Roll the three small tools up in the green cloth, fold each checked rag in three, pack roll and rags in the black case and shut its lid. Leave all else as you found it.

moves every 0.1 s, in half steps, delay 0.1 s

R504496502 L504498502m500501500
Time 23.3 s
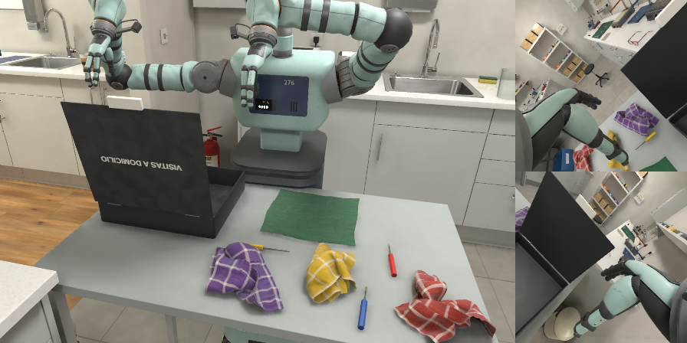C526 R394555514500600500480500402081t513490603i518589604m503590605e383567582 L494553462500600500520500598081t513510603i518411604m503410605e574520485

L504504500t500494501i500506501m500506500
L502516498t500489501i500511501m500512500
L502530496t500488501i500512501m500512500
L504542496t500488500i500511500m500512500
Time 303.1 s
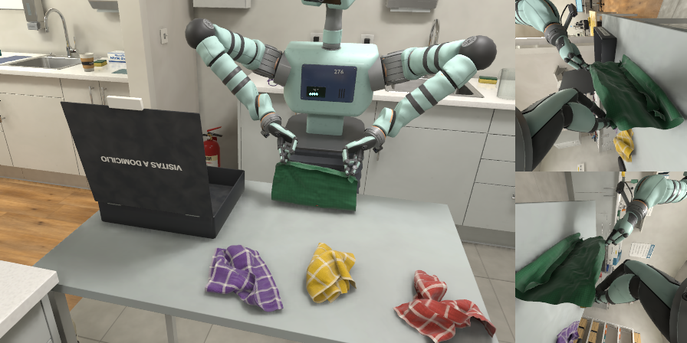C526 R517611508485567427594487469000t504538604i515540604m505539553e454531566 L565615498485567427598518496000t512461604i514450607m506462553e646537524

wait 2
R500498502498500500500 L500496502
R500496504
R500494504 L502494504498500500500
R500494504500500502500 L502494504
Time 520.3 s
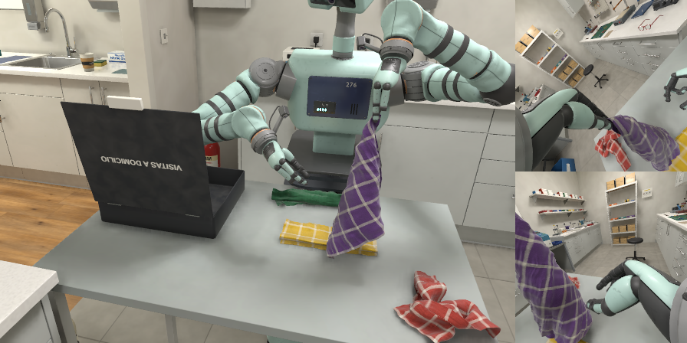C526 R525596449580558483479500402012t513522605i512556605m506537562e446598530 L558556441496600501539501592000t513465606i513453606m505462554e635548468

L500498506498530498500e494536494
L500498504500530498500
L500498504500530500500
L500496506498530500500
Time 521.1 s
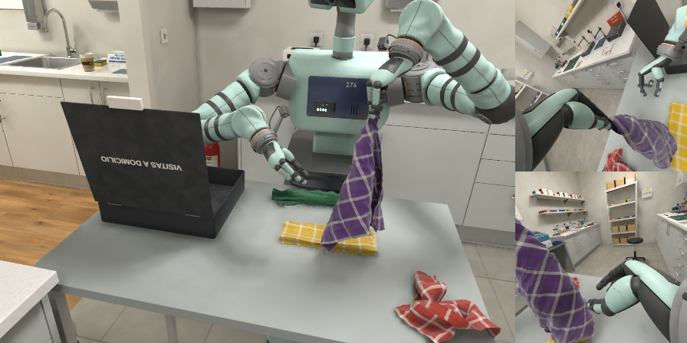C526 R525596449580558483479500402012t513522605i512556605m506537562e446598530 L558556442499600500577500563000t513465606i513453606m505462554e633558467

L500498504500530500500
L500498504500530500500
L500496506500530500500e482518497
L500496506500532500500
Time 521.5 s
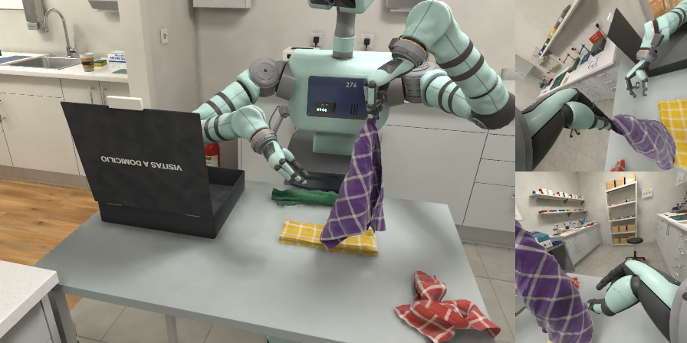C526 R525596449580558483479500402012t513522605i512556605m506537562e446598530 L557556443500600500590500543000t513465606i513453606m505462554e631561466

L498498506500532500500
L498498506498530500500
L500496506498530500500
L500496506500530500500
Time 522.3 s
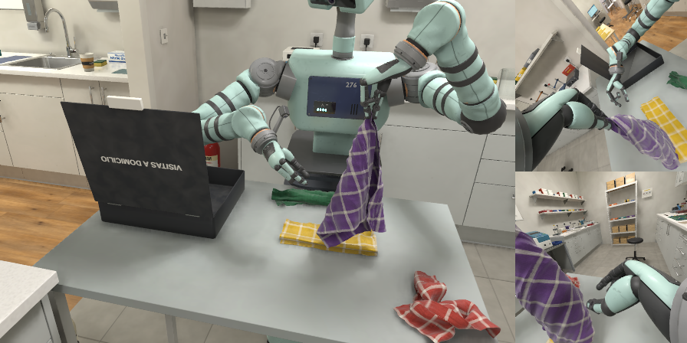C526 R525596449580558483479500402012t513522605i512556605m506537562e446598530 L556556444500600500600500496000t513465606i513453606m505462554e625562466

L500496504500522500500
L500496504500516500500
L502498504500510500500
L502498504500506500500
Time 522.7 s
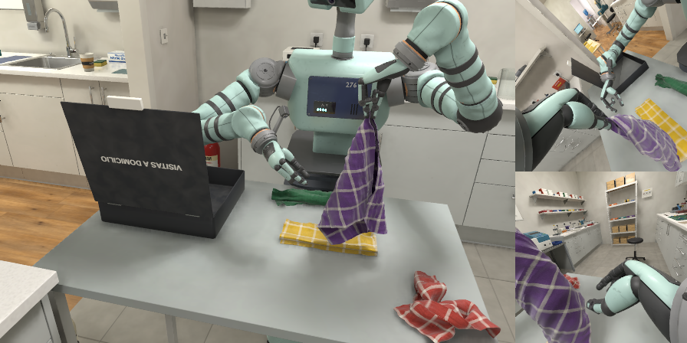C526 R524596449580558483479500402012t513522605i512556605m506537562e446598530 L556556445500600500598500481000t512465606i513453606m505462554e624561466

hold
hold
hold
hold
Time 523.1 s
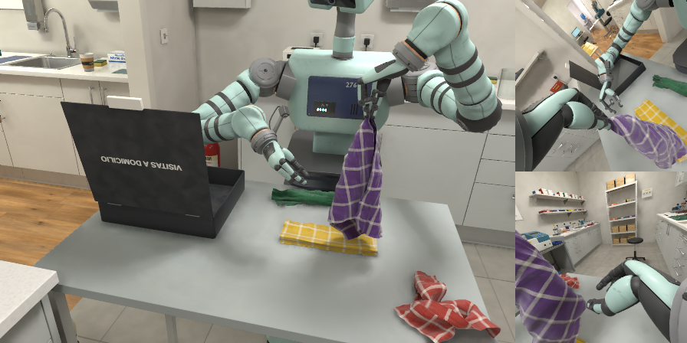C526 R525596449580558483479500402012t513522605i512556605m506537562e446598530 L556556445500600500598500479000t512465606i513453606m505462554e623561466

hold
hold
hold
hold
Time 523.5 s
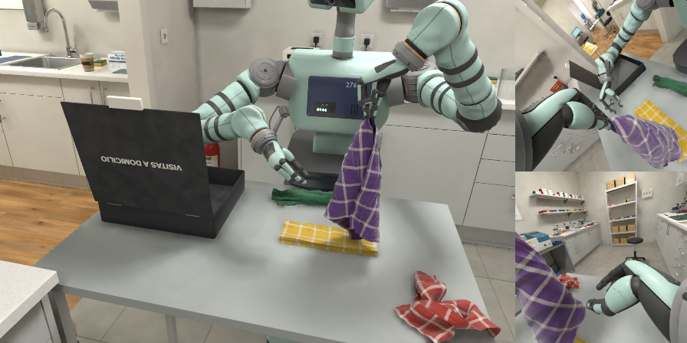C526 R525596449580558483479500402012t513522605i512556605m506537562e446598530 L556556445500600500598500480000t512465606i513453606m505462554e623561466

hold
hold
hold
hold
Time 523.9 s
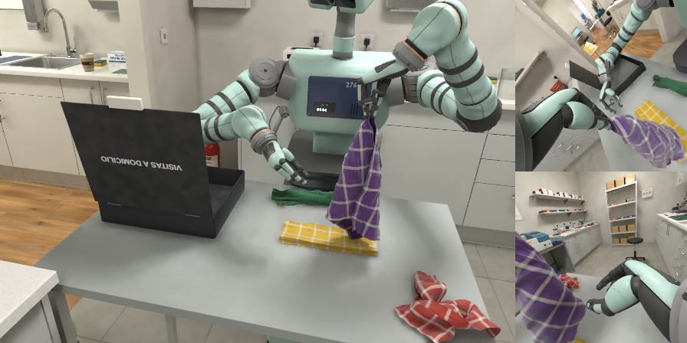C526 R525596449580558483479500402012t513522605i512556605m506537562e446598530 L556556445500600500598500480000t512465606i513453606m505462554e623561466

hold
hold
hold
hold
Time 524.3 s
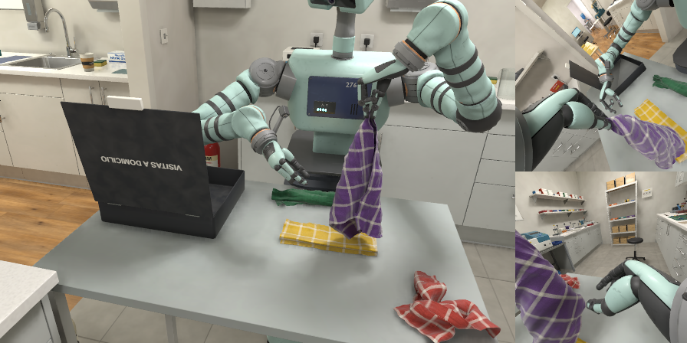C526 R525596449580558483479500402012t513522605i512556605m506537562e446598530 L556556445500600500598500480000t512465606i513453606m505462554e623561466

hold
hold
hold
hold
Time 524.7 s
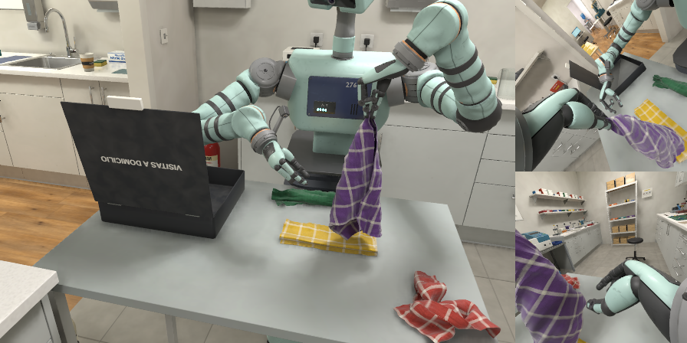C526 R525596449580558483479500402012t513522605i512556605m506537562e446598530 L556556445500600500598500480000t512465606i513453606m505462554e623561466

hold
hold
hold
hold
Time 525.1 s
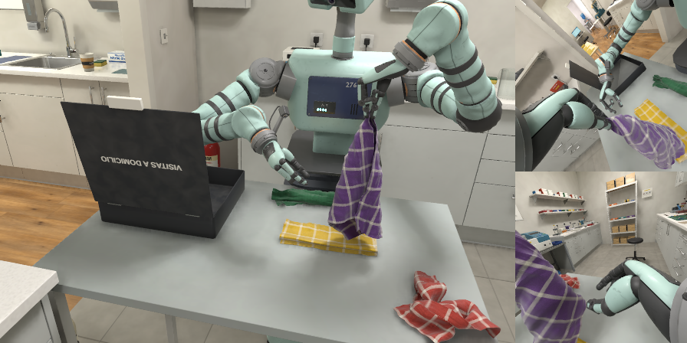C526 R525596449580558483479500402012t513522605i512556605m506537562e446598530 L556556445500600500598500480000t512465606i513453606m505462554e623561466

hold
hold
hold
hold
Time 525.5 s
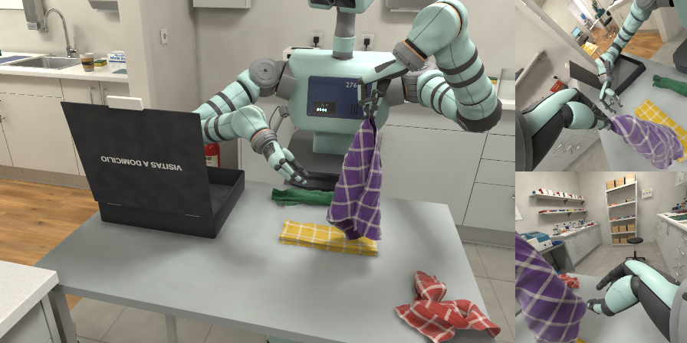C526 R525596449580558483479500402012t513522605i512556605m506537562e446598530 L556556445500600500598500480000t512465606i513453606m505462554e623561466

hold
R502498500500496500500 L502496506500502500500e492504500
R500498498500490498500 L501496510498506498500
R500494498502484498500 L501498514498510496500
R500494498502480500500 L503498516498512496500
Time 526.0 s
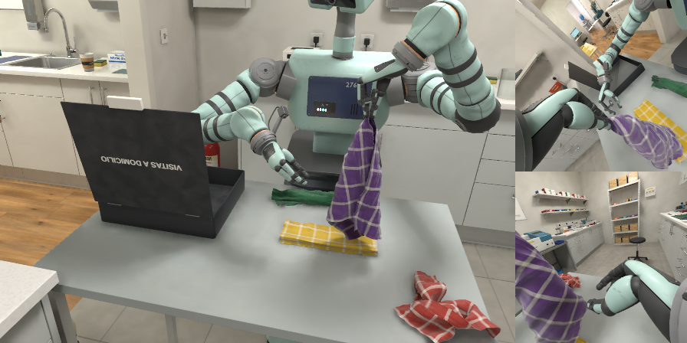C526 R525596449581557488485501401012t513522605i512556605m506537562e446596530 L556556446501600499597499476000t512465606i513453606m505462554e623561466

R500494496504476500500 L503496520498514496500
R500492496504472498500 L503496524498518494500
R500492494504470498500 L502496526498518494500
R502494492504470498500 L500498526498518494500
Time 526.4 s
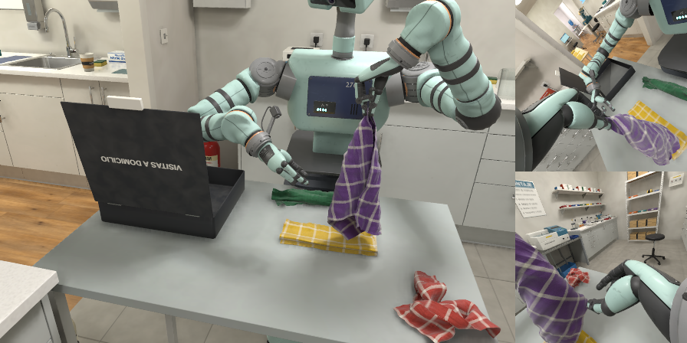C526 R524595448582557506504504400012t513522605i512556605m506537562e446592526 L556556450505600498594495465000t512464606i513453606m505462554e623558466

R508494492506470498500 L501498524498518494500
R512492493506470500500 L501498522498516496500
R516492493504468502500 L503496520496514496500
R516494493504468500500 L503496520496516494500
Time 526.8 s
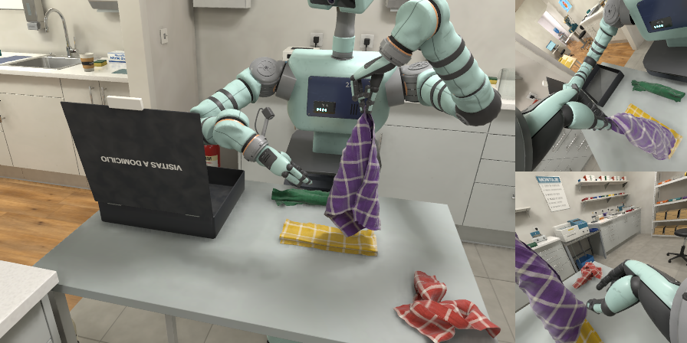C526 R526594447578556528528508404012t513522605i512556605m506537562e451590518 L556556455509600495588490453000t512464606i513453606m505462554e622556466

R516494493506470500500 L501498520496516494500
R518492495506470502500 L501498520496514494500e502484502
R522492495506470502500 L501496518496514494500e502478502
R526492498504470502500 L501496514496514494500e498480502
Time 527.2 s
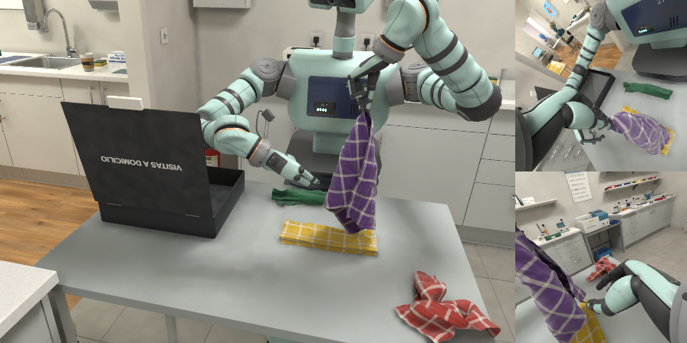C526 R529593445569554548550512414012t513522605i512556605m506537562e460587508 L556556458513599491581484444000t512464606i513453606m505462554e622552466

R528494498504470502500 L499498512496514494500e496478502
R528494498504472502500 L497498512496514496500e502470504
R524494499504476502500 L499496510496512496500e512454509
R520492499502478502500 L502496508496508498500e521444513
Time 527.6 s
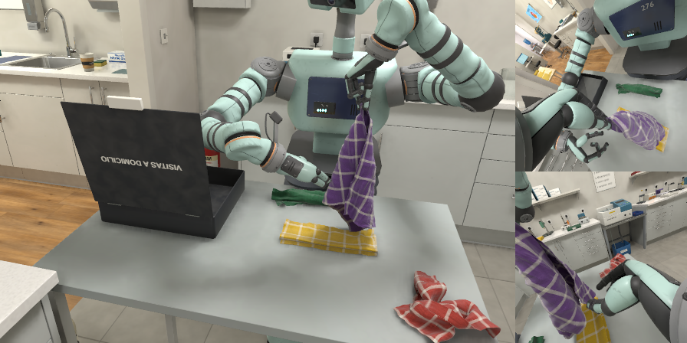C526 R535593445555553564568515428012t513522605i512556605m506537562e470582500 L556556460516598486574479436000t512464606i513453606m505462554e623544467

R516494501502484502500 L500500506496506500500e517462511
R512496503502490502500e533494484 L500500506496504500500e504480506
R506498502 Le500492502
R502498502
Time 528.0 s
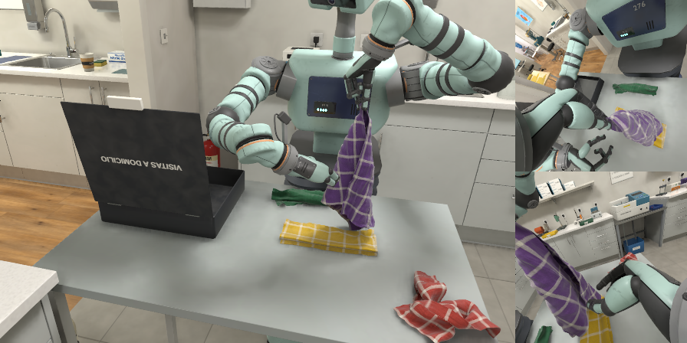C526 R538592445547552571576517437012t513522605i512556605m506537562e477580497 L556557461517597483571476434000t512464606i513453606m505462554e626538469

hold
hold
hold
hold
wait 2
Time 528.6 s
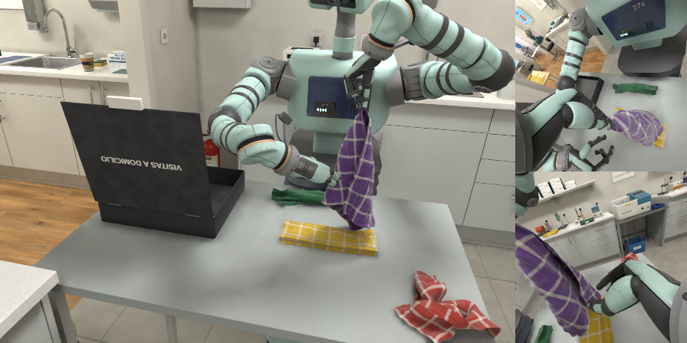C526 R538592445547552571575518437012t513522605i512556605m506537562e477580497 L556557461516597483571476434000t512464606i513453606m505462554e626538469

hold
R500498504500502498500
R500500504 L502494502500496498500
R500502504500504498500 L504492500502490498500e494504498
R502502506498506498500 L504492502502490498500e498508498
R502502506498506498500 L504492502500490498500e500500500
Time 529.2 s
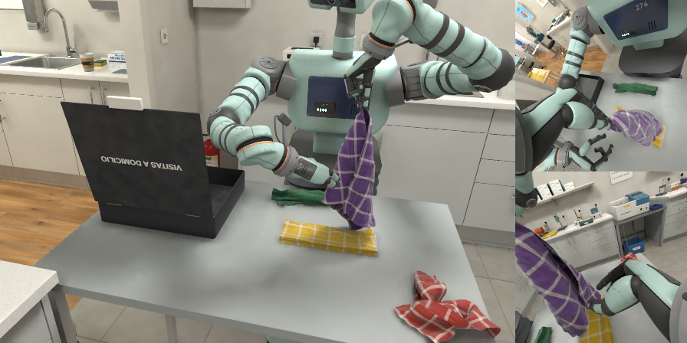C526 R537593445550552570574516435012t513522605i512556605m506537562e475582498 L556556461518597485574476437000t512464606i513453606m505462554e626539469

R500502506500506498500 L504486502500488498500e496498500
R500504506500506498500 L504484502500488498500e498502500
R502504506500506498500 L504484500500488500500
R500502506500506498500 L504482500500488500500
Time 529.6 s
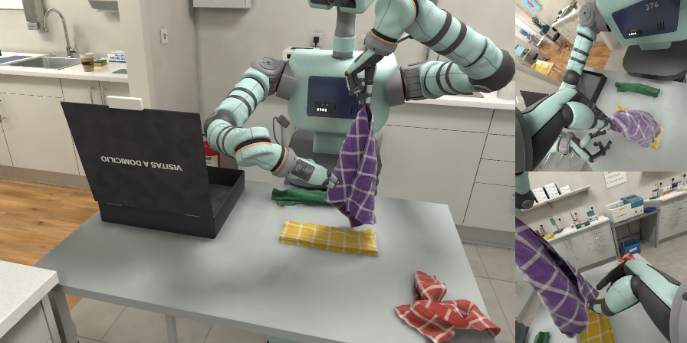C526 R538595446554551567571515431012t513522605i512556605m506537562e473585500 L557554461521597487579475443000t512464606i513453606m505462554e626538469

R500502506500506498500 L504480500500488500500
R502502504 L504480500500488500500
R502502504500504500500 L506480500498488500500
R502502506500506500500 L506482500498488500500
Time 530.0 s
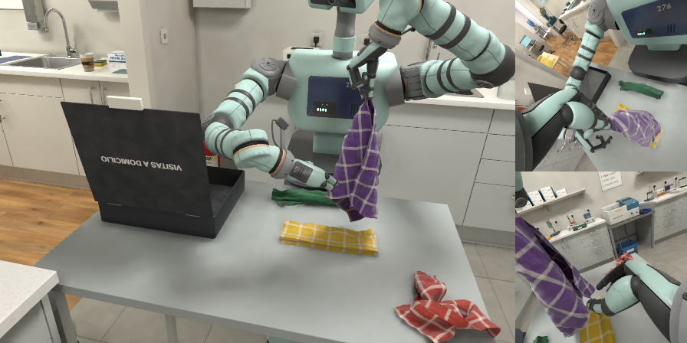C526 R538596446557550565569515429012t513522605i512556605m506537562e471587502 L558550460522597489584475451000t512464606i513453606m505462554e628534470

R500502506500506498500 L506482500500488500500
R500502504500506498500 L504480500500488500500
R500502504 L502482500500490500500
R500500504500504500500 L504486500500492500500
